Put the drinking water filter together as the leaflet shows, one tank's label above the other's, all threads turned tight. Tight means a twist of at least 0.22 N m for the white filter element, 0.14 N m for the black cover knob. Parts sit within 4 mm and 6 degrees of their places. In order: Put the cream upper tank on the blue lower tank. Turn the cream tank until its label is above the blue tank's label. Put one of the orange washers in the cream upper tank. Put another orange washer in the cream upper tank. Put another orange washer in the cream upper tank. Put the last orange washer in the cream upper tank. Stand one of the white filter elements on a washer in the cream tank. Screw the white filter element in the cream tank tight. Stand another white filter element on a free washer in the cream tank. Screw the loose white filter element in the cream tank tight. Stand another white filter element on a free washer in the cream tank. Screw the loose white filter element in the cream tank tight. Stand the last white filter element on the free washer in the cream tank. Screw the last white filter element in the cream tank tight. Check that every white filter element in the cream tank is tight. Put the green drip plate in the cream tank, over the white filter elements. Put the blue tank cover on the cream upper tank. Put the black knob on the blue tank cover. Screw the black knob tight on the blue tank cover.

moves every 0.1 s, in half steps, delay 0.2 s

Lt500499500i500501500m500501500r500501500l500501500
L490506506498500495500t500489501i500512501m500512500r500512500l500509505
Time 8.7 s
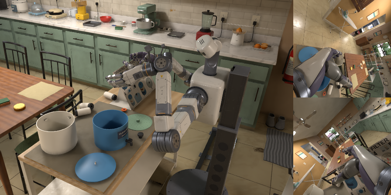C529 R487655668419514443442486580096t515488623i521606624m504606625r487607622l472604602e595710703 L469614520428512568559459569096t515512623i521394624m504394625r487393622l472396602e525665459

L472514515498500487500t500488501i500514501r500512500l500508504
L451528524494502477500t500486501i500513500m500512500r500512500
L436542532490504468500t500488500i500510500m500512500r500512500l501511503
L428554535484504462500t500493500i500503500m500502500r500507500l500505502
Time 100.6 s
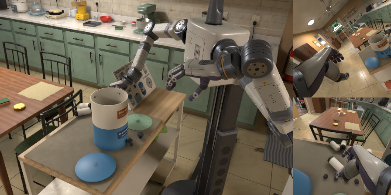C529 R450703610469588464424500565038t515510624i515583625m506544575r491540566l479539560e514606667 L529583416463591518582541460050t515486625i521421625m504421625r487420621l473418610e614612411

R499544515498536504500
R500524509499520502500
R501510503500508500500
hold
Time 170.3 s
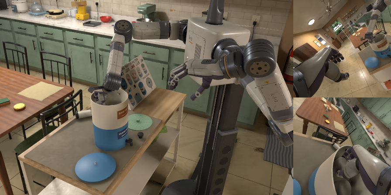C529 R443674544493599510444488582029t515516624i514575625m507545563r490543556l478542551e472587589 L530583416463591517582541460050t515486625i521421625m504421625r487420621l473418610e615612412

Rt500498500i500503500r500498506l500499504
Rm500500506r500499504l501497504
R500490500496500498500m500500506l501498505
R499474502491500495500r500500502e496476521
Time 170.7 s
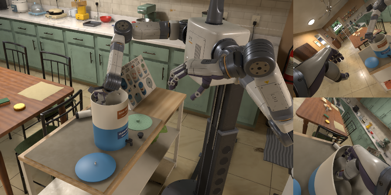C529 R443674544493599510444488582036t515512624i515582625m507544569r490540561l478540555e472588589 L530583416463591517582541460050t515486625i521421625m504421625r487420621l473418610e615612412

R496460503489500492500r500500502
R496458503487500491500r500500502l500500502
R499468502489476490500t500512500i500488500r500500503
R500484500494434495500e503466556
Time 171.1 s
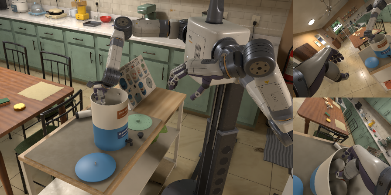C529 R443667544498600503443496582036t515512624i515581625m507544574r490540563l478539559e472583594 L530583416463591517582541460050t515486625i521421625m504421625r487420621l473418610e615612412

R500496500498402499500t500511500i500488500e506464571
R502500501500392500500
R502498501500390500500i500496500
R501500503500388500500t500503500e521502603
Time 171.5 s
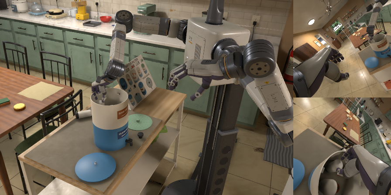C529 R443665544500600500411500546018t515524624i515569626m507544574r490540566l478539560e472578603 L530583416463591518582541461050t515486625i521421625m504421625r487420621l473418610e615612412

R499500502500390500500i501496499e526516606
R499502502498390499500t501512497i502487496m500500498r500500498l501500498
R499502502498398499500t500504499i500496499m499500500r500500501l501500500
R498500499497412501500t500499500i499504501r500500501
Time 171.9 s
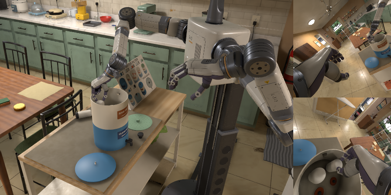C529 R443665544500600501405501470012t515527624i515564625m507544574r490540566l478539560e476577622 L530583416463591517582541460050t515486625i521421625m504421625r487420621l473418610e615612412

R499500497498422499500l500500501e505450494
R498500499498434499500t500497501m500500501
R496496500499454502500e498448465
R496496500499466502500e499478484
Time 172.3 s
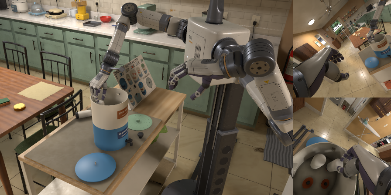C529 R443666544501600500440501420011t515528624i515565625m506544574r490540566l479539560e479572629 L530583417463591517582541460050t515486625i521421625m504421625r487420621l473418610e615612412

R498500499500470500500
R500502500500470500500
R501502503500470500500
R501500503500470500500e506572537
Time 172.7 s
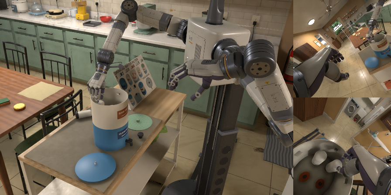C529 R443665544500600500461500408012t515528624i515565625m506544574r490540566l479539560e479567626 L530583416463591518582541461050t515486625i521421625m504421625r487420621l473418610e615612412

R500500500500466500500
R500500500500448500500e503586515 Le500500500
R501500498500428500500e498590495
R499502502500412500500
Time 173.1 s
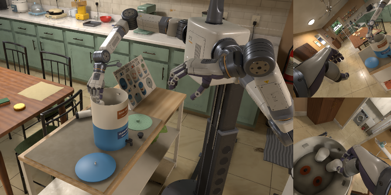C529 R443665544500600500489500401012t515528624i515565625m506544574r490540566l479539560e480585633 L530583416463591517582541460050t515486625i521421625m504421625r487420621l473418610e615612412

R498500499498400499500
R499500497498390499500
R502500496500386500500e470514394
R501500498502388501500
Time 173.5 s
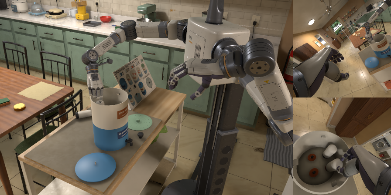C529 R443665545501600500545500411012t515528624i515565625m506544574r490540566l479539560e478595628 L530583417463591517582541460050t515486625i521421625m504421625r487420621l473418610e615612412

R499498497502388501500e482496383
R500498500502388501500e487488383
R499498502502388501500
R497498501501388503500
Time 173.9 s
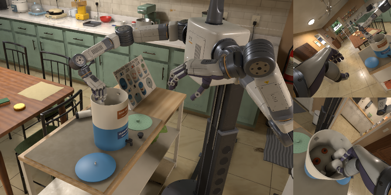C529 R443665544501600499595499469012t515528624i515565625m506544574r490540566l479539560e473597606 L530583416463591517582541460050t515486625i521421625m504421625r487420621l473418610e615612412

R498500499503386504500e502484427
R497506501504406502500
R497520501504448502500
R499526502502504501500
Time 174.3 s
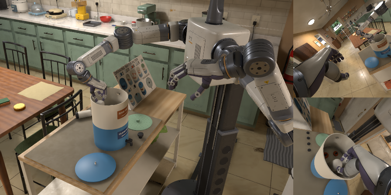C529 R443666544501600499589500545012t515528624i515565625m506544574r490540566l479539560e473595588 L530583416463591517582541460050t515486625i521421625m504421625r487420621l473418610e615612412

R498518504501562503500e499514520
R496514503501602503500e497514548
R496512503502620501500e495516574
R496512503501624498500e503520603
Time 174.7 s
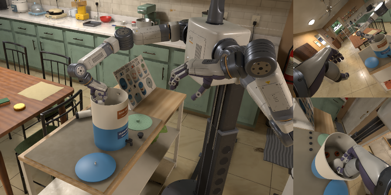C529 R443668544500600500594500533013t514527624i515566625m506544574r490540566l479539560e473596586 L531583416463591517582541461050t515486625i521421625m504421625r487420621l473418610e615612412

R495512504500622500500e508516619
R497512505500622500500t502506499i501495499m500500499r500500499l500500499e517510628
R498512504500622500500t502507499i501493499m500500497r500500497l500500498e523498625
R498512504500620500500l500500497e529490617
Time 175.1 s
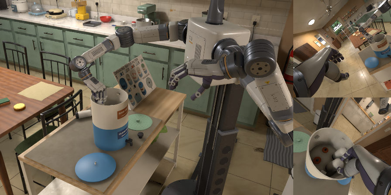C529 R443668544500600500587500452013t514527624i515567625m506544574r490540566l479539560e473599604 L531583416463591518582541461050t515486625i521421625m504421625r487420621l473418610e615612412

R500512504498616499500m500500497r500500497e529480601
R500512504498606499500m500500497l501501498
R501512503498586499500m500500497r500501498
R501512503500572500500r500501498l500501498
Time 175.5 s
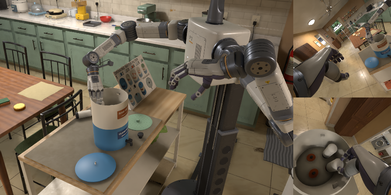C529 R443668544500600500525500403012t513528624i515566625m506544571r490540563l478539557e478596627 L531583416463591517582541460050t515486625i521421625m504421625r487420621l473418610e615612412

R501512503501562498500m500500498r500501498
R501512503501560498500t504506499m500500497r500501498l500500498
R502512501501558498500t503505499i500495499r500501498e501472503 Le500500500
R504512502498556499500i500496499m500500499e504500509 Le500498500
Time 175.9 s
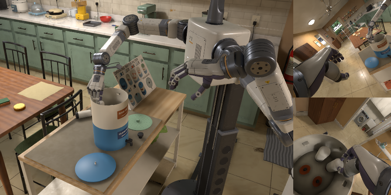C529 R443668544500600500472500404012t513528624i515566625m506544567r490541560l478540554e481587635 L531583416463591517582541460050t515486625i521421625m504421625r487420621l473418610e615612412

R504512502498556499500t503504499e506520510
R502510501500556500500m500500501r500500501l500500501e505530507
R503510499501566498500t503507499i501493498e500538496
R503510499499582497500e495540484
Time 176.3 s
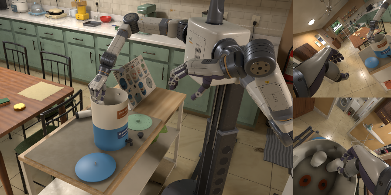C529 R443668544500600500442500419012t513528624i515566625m506544566r490542559l479540554e481587636 L531583416463591517582541460050t515486625i521421625m504421625r487420621l473418610e615612412

R503510499498596499500t503507499e486536466
R501510498500608500500m500500501e477534441
R501510498500616500500e473538418
R501510498500622500500m500500501r500499501e473538405
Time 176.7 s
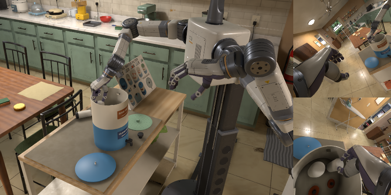C529 R443668545500600500404500473012t513528624i515566625m506544567r490542560l478540555e479595630 L531583417463591517582541460050t515486625i521421625m504421625r487420621l473418610e615612412

R499510497500620500500m500500501e477536400
R499508497502620501500t504507499i501494499e484540397
R499508497502620501500l501500501e491538401
R499510497500620500500m500500501e492510403
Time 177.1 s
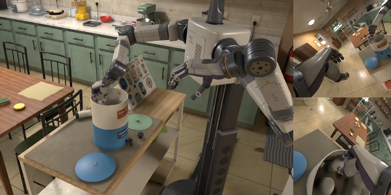C529 R443668545500600499416500554012t513528624i515566625m506544568r490541561l478540555e475602612 L531583416463591517582541460050t515486625i521421625m504421625r487420621l473418610e615612412

R498510499500622500500e491476409
R498510499500622500500e492460412
R496508498502608501500e497462428
R496508498500566500500e499478459
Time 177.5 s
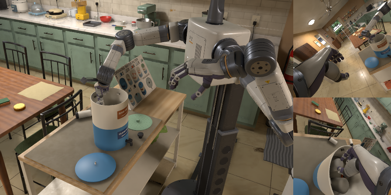C529 R443668544500600500484500599012t514528624i515566625m507544569r490541561l479540555e473600594 L531583416463591517582541460050t515486625i521421625m504421625r487420621l473418610e615612412

R496508500
Rm500500499
Rl500500499
Rt503505499r500500499
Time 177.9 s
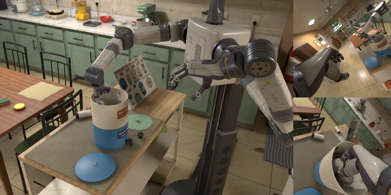C529 R443668544500600500512500599011t514529624i515567625m507544569r490541561l479540555e473597589 L531583416463591517582541460050t515486625i521421625m504421625r487420621l473418610e615612412

R496498500t501502500i500497500
R496486500t500499500i500501500m500500501r500500501l500500501e496472498
R496482500499468502500r500500501e494444503
R497488501499422502500t500499500i500499500e493432517
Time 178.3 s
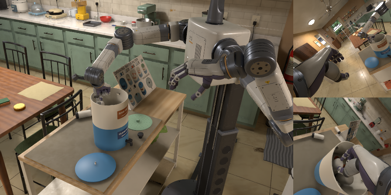C529 R443668544500600500512500599011t514529624i515566625m507544568r490541560l479540555e473597589 L531583416463591517582541460050t515486625i521421625m504421625r487420621l473418610e615612412

R501496503502392501500m500500502r500500502l500500502e497442541
R504498502502382501500t501500500i500499500m500499503l500499502
R502500501500380500500m500499503l500499503e501460564
R499500502500380500500m500500502r500500502l500500502
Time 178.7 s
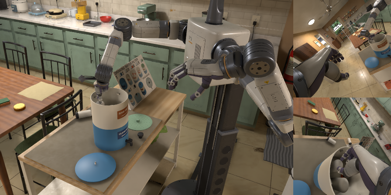C529 R443666544500600500459500591012t514528624i515566625m507543570r491541563l478540557e472585592 L530583416463591518582541461050t515486625i521421625m504421625r487420621l473418610e615611412

R497500501500382500500m500500502e509466582
R500500500500382500500r499500502l501500501
R501500498498384499500m500501502e522496606
R502500501498382499500
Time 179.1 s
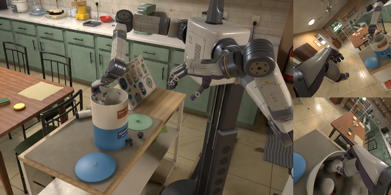C529 R443666544500600500404500530011t515528624i515566625m507543573r490541565l478540559e472578607 L530583416463591517582541460050t515486625i521421625m504421625r487420621l473418610e615612412

R499500502500384500500
R499500502500386500500e522464548
R496500500498408499500
R495498497496442500500
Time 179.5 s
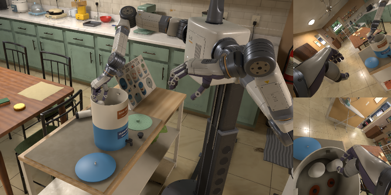C529 R444666544500600501414501449012t515528624i515566625m507544574r490541566l479539560e477576626 L530583417463591517582541460050t515486625i521421625m504421625r487420621l473418610e615612412

R495498497498466499500
R500500500500474500500
R497498501500476500500
R499500502500474500500e498472474
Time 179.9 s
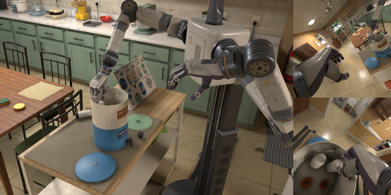C529 R443666544500600500443500418012t515528624i515566625m507544574r490541566l479539560e479566625 L530583416463591517582541461050t515486625i521421625m504421625r487420621l473418610e615612412

R496498500500476500500e499498497
R498502499500476500500e500528522
R500502500500474500500e502550539
R502500501500464500500
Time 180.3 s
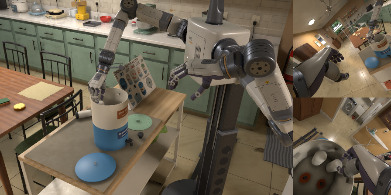C529 R443666544500600500456500410012t515528624i515566625m507544574r490541566l479539560e478563622 L530583416463591517582541460050t515486625i521421625m504421625r487420621l473418610e615612412

R499500502500452500500e507608556
R499500502500444500500e507606539
R499500502500440500500e504590513
R500500500500424500500
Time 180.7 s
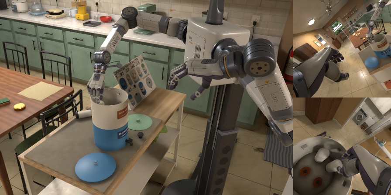C529 R443666544500600500482500402012t515528624i515566625m507544574r490541566l479539560e479578631 L530583416463591517582541460050t515486625i521421625m504421625r487420621l473418610e615612412

R498500499500402500500
R499500497498386499500
R501500498498382499500
R501500498500380500500e475514383
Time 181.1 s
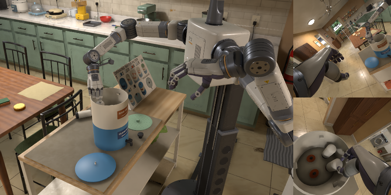C529 R443666545500600500540500408012t515528624i515566625m507544574r490541566l479539560e478593629 L530583416463591517582541460050t515486625i521421625m504421625r487420621l473418610e615612412

R501500498502378501500
R501500498502380501500e484488370
R501500498502380501500
R498496499503380504500
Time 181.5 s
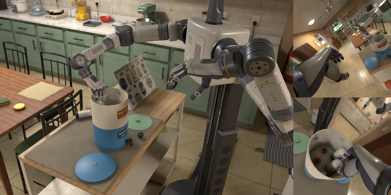C529 R443666544501600499594499467012t515528624i515566625m507544574r490541566l479539560e473598607 L530583416463591517582541460050t515486625i521421625m504421625r487420621l473418610e615611412

R497500501503378504500e503482425
R497508501504408502500
R497522501504454502500
R497526501504516502500
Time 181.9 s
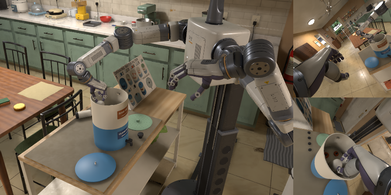C529 R443666544501600499585500552012t515528624i515566625m507544574r490541566l479539560e473595586 L530583416463591517582541460050t515486625i521421625m504421625r487420621l473418610e615612412

R496516503501572503500
R498514504499606502500t501501500i500498500e494516555
R495512504500618500500t502507499i500493499m500500498r500500499l500500499
R496512503501622498500m500500497r500500498l500500498
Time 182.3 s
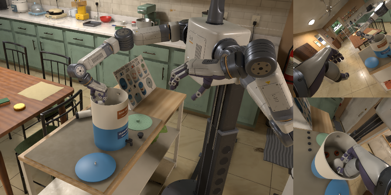C529 R443668544500600500596500528013t513527624i515567625m507544574r490541566l479539560e473597586 L531583416463591518582541461050t515486625i521421625m504421625r487420621l473418610e615612412

R496512503501624498500t503507499m500500497r500500497l500500497
R498512504500622500500m500500497
R498512504500624500500r500500498l500501498e526496628
R498512504500620500500i501494498m500500498r500501498e529482617
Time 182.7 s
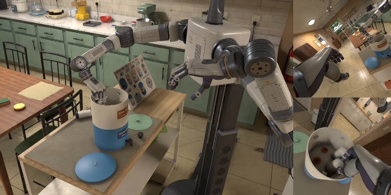C529 R443668544500600500586500448012t513528624i515566625m507544571r490541563l479539557e473599605 L531583416463591517582541460050t515486625i521421625m504421625r487420621l473418610e615612412

R500512504500614500500m500500498r500501498l501501498e529476596
R501512503500604500500m500500497r500501498e525470574
R501510503498586499500
R501510503498568499500m499500499
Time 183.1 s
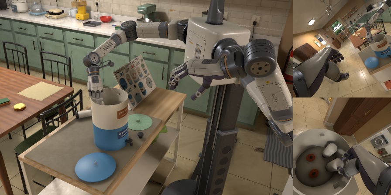C529 R443669544499600501522501402012t513528624i515567625m507544569r490541561l479540555e478596628 L531583416463591517582541460050t515486625i521421625m504421625r487420621l473418610e615612412

R502510501498562499500m499500501
R502510501501558498500i501493499r500500501l500499501
R502510501499556497500m500500502e501478503 Le500500500
R503510499499554497500e504508509 Le500500500
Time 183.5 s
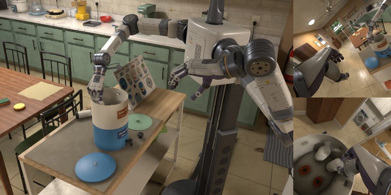C529 R443669544499600500474500403012t513528624i515566625m506544567r490542560l479541555e481589635 L531583416463591517582541460050t515486625i521421625m504421625r487420621l473418610e615612412

R504510500498554499500
R502510501500554500500t504506499
R503512499500568500500
R503510499500584500500
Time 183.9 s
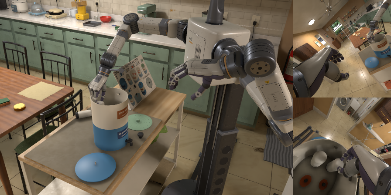C529 R443669545500600500437500422012t513528624i515566625m506544569r490541561l479540556e481589636 L531583417463591517582541460050t515486625i521421625m504421625r487420621l473418610e615612412

R501510498500596500500m500500499e485536463
R501510498500608500500l500500499e476532438
R501510498500618500500t504506499r500500499e472536415
R500510496500620500500e475542406
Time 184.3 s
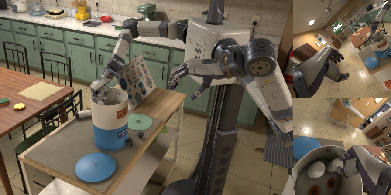C529 R443669545500600500403500476012t514528624i515566625m506544568r490541561l478540555e479596630 L531582417463591517582541460050t515486625i521421625m504421625r487420621l473418610e615612412

R499510497500620500500l501501499e478538399
R499510497500620500500i500495499e486538398
R499510497502622501500m500500499e493538401
R499510497502622501500r500500499e492508403
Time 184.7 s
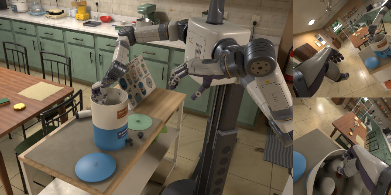C529 R443669545500600499411500546012t514528624i515566625m506544568r490541560l479540554e475601616 L531583416463591517582541460050t515486625i521421625m504421625r487420621l473418610e615612412

R499510497500620500500e489472409
R496510498500622500500e492458412
R496508498502604501500e498466431
R496508498502562501500e501482460
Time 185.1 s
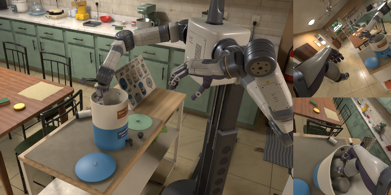C529 R443669544500600500486500599012t514528624i515566625m506544567r490541559l479541554e473600594 L531583416463591517582541460050t515486625i521421625m504421625r487420621l473418610e615612412

Rm500500499e500494487
hold
Ri501493498r500501499l500500499
R496506500t503505499i501494499
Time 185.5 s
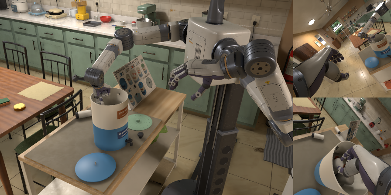C529 R443669544500600501513499599012t514528624i515567625m506544566r490541559l479541554e473597589 L531583416463591517582541460050t515486625i521421625m504421625r487420621l473418610e615612412

R496496500t501502500i500498500r500500499e498488499
R496484500499498502500t500499500i500501500r500499501l500500501e496468503
R496482500499464502500i500502500e495442506
R497490501500418500500t499500500i499500500m500500502r500500502l500500502e494436520
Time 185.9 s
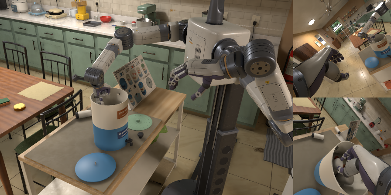C529 R443668544500600500512500599011t515529624i515566625m506544566r490542559l479541553e473597589 L531583416463591517582541460050t515486625i521421625m504421625r487420621l473418610e615612412

R501496503500390500500t500501500i500499500m500501503r500499503l501499502e496444538
R504500502500382500500t501500500m500501504r500499505l501498503
R500498500500382500500m500501504l501498503
R499500502500382500500m500500502e505462573
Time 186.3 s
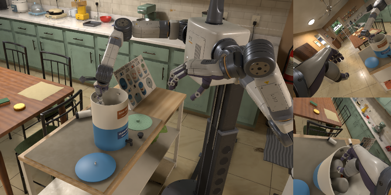C529 R443666544500600500456500590012t514529624i515567625m507544568r490541562l479540555e472585593 L530583416463591518582541461050t515486625i521421625m504421625r487420621l473418610e615612412

R499500502500384500500m500500502r500500502l500500502
R500500500498384499500m500500502
R501500498498382499500e522496609
R500500500500380500500m500500502
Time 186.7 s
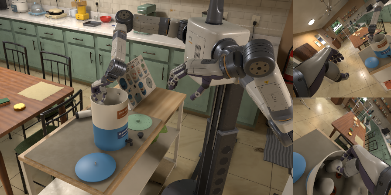C529 R443667544500600500402500518012t515528624i515566625m507544572r490540566l479538559e473577612 L530583416463591518582541461050t515486625i521421625m504421625r487420621l473418610e615612412

R499500502499382502500
R499502502498388499500e521462542
R497500501498412499500m500500501
R495496497497446501500
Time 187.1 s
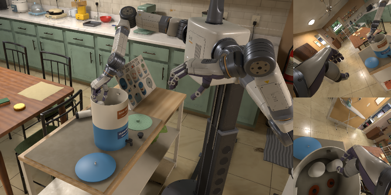C529 R443667544500600501415500447012t515528624i515566625m507544573r490540566l479539559e477576626 L530583417463591517582541460050t515486625i521421625m504421625r487420621l473418610e615612412

R496498498498468499500
R498500499498476499500
R497500501500476500500
R499500502500476500500e497474471
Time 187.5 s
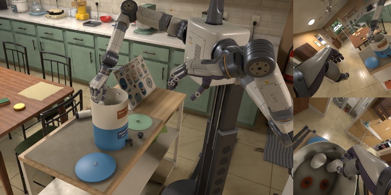C529 R443666544500600500441500419012t515528624i515566625m507544574r490540566l479539559e479568626 L530583416463591517582541461050t515486625i521421625m504421625r487420621l473418610e615612412

R497500501500476500500e498496495
R498500499500476500500e499520515
R499500497500474500500e500546534
R500500500500470500500
